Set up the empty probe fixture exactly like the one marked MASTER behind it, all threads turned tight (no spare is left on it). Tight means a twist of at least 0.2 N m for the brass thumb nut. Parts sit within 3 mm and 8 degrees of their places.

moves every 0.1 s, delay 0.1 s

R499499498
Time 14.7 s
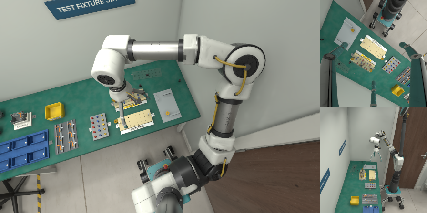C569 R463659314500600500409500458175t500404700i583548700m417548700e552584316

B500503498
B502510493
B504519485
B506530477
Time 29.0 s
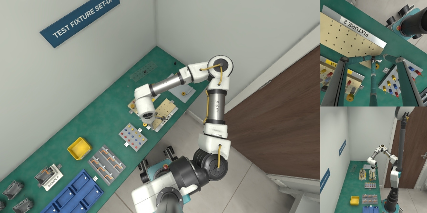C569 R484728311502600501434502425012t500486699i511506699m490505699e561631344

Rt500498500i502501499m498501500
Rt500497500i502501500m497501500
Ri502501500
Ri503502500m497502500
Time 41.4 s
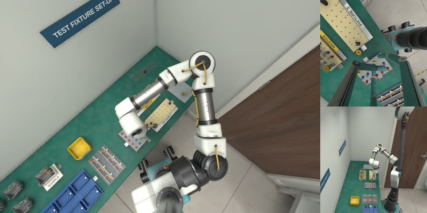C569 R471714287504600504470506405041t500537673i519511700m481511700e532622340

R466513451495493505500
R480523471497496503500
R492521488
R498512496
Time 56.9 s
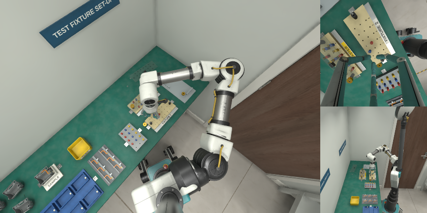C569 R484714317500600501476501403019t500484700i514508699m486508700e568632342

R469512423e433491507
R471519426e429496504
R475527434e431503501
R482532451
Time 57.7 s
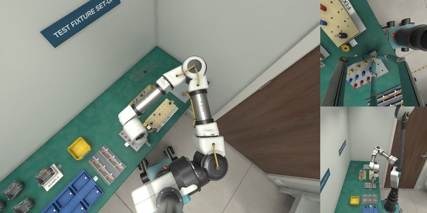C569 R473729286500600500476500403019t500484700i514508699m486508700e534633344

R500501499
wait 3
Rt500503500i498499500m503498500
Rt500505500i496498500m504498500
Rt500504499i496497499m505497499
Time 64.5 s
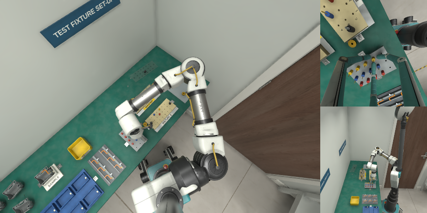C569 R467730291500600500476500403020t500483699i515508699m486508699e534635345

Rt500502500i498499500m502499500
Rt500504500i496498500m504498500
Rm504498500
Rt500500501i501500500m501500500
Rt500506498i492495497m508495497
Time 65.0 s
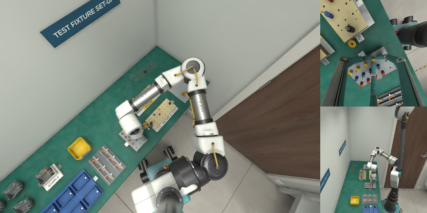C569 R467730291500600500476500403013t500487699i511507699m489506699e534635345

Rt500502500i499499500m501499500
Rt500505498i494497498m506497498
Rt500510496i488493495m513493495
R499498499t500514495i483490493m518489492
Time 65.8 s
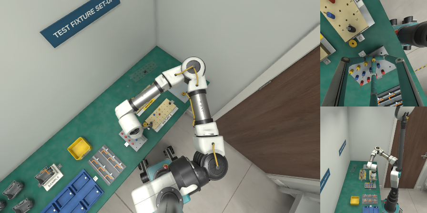C569 R467726291500600500476500403006t500490698i509505698m493505698e536633344

R533471530t500510496i486492494
R546480542m514491494e579500499
R554490550e589507495
R557496553t500512496i484491493m515490493e590513489
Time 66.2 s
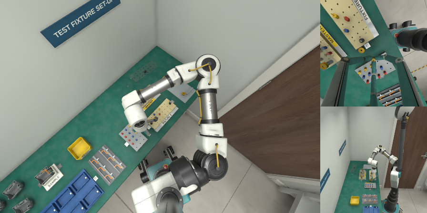C569 R478718302500600500476500403007t500489698i509505698m493505698e559631344

R557499553t500513496i483490493m517490493e588516483
R557500552m517490492e584516477
R556502551
R553506547t500512496i484491493m516490493
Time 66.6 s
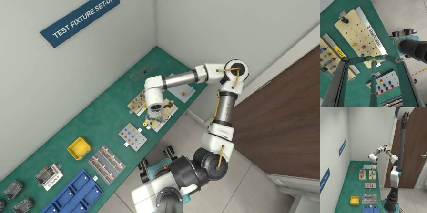C569 R497718320499600499476499403006t500490698i509505698m493505698e586637337

R539515535t500511496i485491493m515490493
R524521521i486491494m514491494
R510518509t500510497i486492494
hold
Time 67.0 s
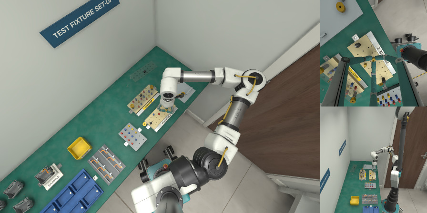C569 R509723332500600499476499403006t500490698i509505698m492505698e597643332

hold
hold
Ri487492494m513492494
R499499499t500509497i488493495
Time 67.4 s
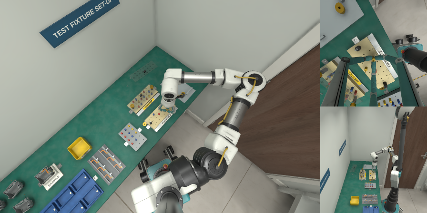C569 R510725333500600500476500403007t500489698i509505698m492505698e597643333

R499500499m512492495
R499501499
R500503498
R500505498
R500508498
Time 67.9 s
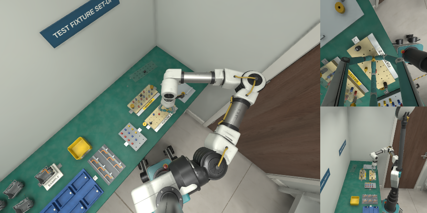C569 R510726333500600500476500403007t500489698i509505698m492504698e598643333

R499510499
R499509499
hold
hold
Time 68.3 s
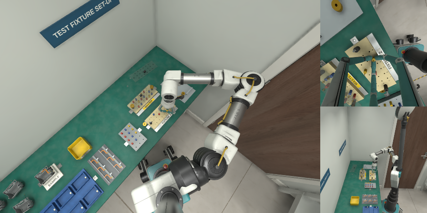C569 R510729333500600500476500403007t500489698i509505698m492504698e597645333

hold
R500500499t500507498i491494496m509494496
Rt500502499i497498499m503498499
Rt500499500i501500500m499500500
Rt500499500i501501500m499501500
Rt500498500i502501500m499501500
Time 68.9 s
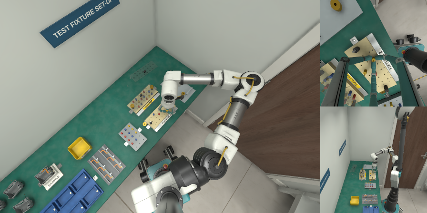C569 R510730333500600500476500403010t500488699i510506699m491505699e597645333

Rt500498500i502501500m498501500
hold
Rm497501500
R499496498t500499500i502501500m497501500
R499486499t500498501i502501501m498501501
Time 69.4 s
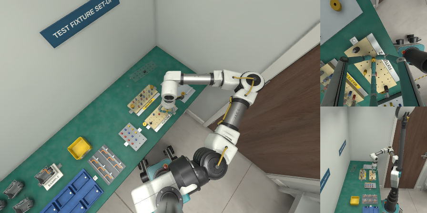C569 R510730333500600500476500403016t500486699i512507699m487507699e597645333

R497474497m499501501
R487464487e493482502
R474462474
R458471460
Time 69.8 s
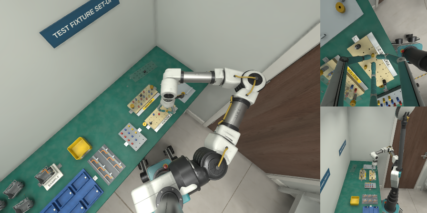C569 R506720329500600500476500403019t500484700i514508700m486508700e594640334

R447484451
R442494444e428483525
R440499442e421483521
R440499442e418483515
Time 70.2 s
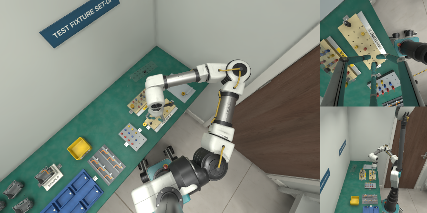C569 R489716312501600500476501403019t500484700i514508700m486508700e570632342

R440499442e415487509
R441501442e414489502
R443506444
R454519455
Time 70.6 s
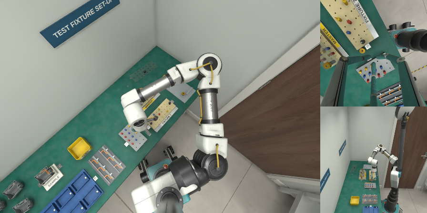C569 R469716293501600500476501403019t500484700i514508700m486508700e539627343

R467533467
R483537482
R493532492
R498519497
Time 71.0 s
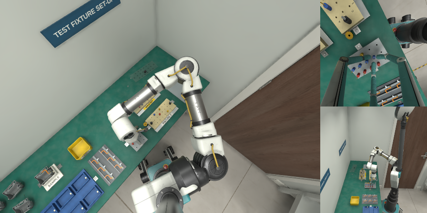C569 R462727285501600500476500403019t500484700i514508700m486508700e525632342

R500509499500500501500
hold
hold
hold
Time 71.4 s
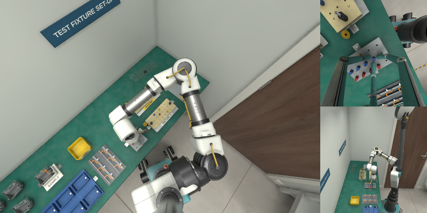C569 R461730285500600500476500403019t500484700i514508700m486508700e525633342

Rt500505500i496498500m504498500
Rt500508497i490494496m511494496
Rt500502500i498499500m502499500
Rt500502499i498499499m502499499
Rt500508498i491495497m509495497
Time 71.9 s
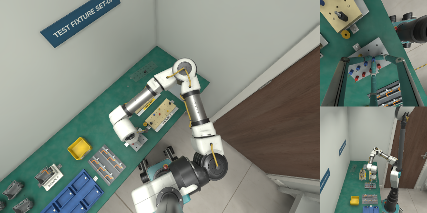C569 R461730285500600500476500403010t500488699i510506699m490506699e525633342

Rt500515494i482490492m518490492
R500494498t500515494i480489491m519488491
R500485499t500513495i482490492m517489492
R505473505500501500500t500512496i483489493
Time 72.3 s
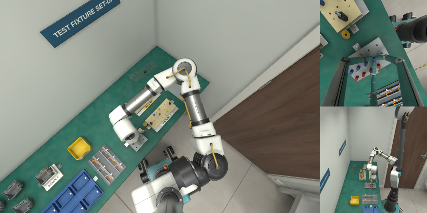C569 R461729285500600500476500403006t500491698i508505698m492505698e525633342

R513463515500502500500m516490493
R527461530500504500500i484490493
R540468545500505500500t500511496i485491493e578490505
R551478556500506500500
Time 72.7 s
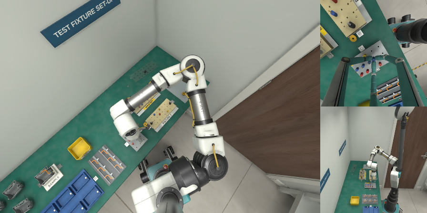C569 R467718292499600500473500404006t500490698i508505698m492505698e541628344

R556486561500507499500i486491494m515491494
R558492563500508499500t500510497m514491494
R557493564500508499500
R554500561501507499500
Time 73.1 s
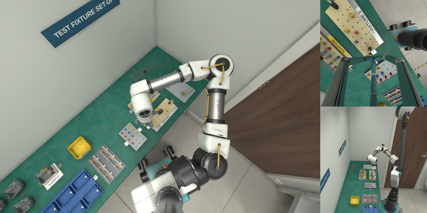C569 R484714313499600499465499406007t500490698i509505698m492505699e572632342

R550511555501506499500
R538525542t500510497i487493495m513492495e547519485
R522534524m512493495e526517492
R508531509t500509497i488493495e509515499
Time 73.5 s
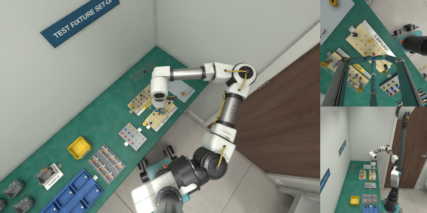C569 R500718331499600499459499409007t500490698i509505698m492505699e588638337

R500519501i489493495e502509501
Rt500508497m511493495
hold
Ri490494496m510494496
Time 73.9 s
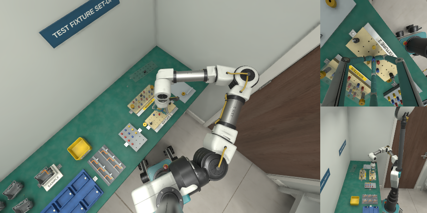C569 R501724332500600500459500409007t500490698i509505698m492505699e589640336

Ri489494495m511494495
hold
R499501498500500501500
R499503498500500502500t500509497i488492495m512492495
